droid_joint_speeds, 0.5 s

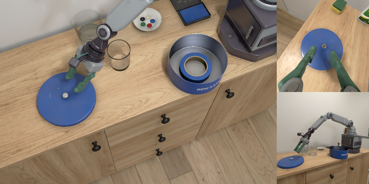R joints 4 72 63 58 12 109, 664 -11 897, 62 13 -77, 21 -98 1, 40. Camera 663 528 1871, -16 -40 -90, -92 38 -1

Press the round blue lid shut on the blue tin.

[-0.01, 0.28, -0.42, -0.25, -0.02, 0.37, 0.60]
